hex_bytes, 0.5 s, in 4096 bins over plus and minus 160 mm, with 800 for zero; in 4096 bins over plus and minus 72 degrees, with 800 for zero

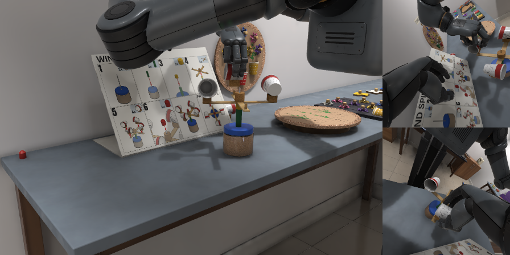R 127 142 1063, 0 100 -3, 15 -3 -99, 36, tips 17 21 123, 26 74 124, 6 74 124, -13 41 60. L -82 70 1027, 0 100 0, -49 0 -87, 33, tips 17 -22 123, 26 -72 124, 6 -72 124, -13 -41 67. Base. Camera 360, 0 28 96, 100 1 0

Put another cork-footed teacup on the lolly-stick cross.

8017FA8B480C8027FFC6B800800800800800800800800800800800800800800800800800800A78800800800800800800800800800800800800800800800
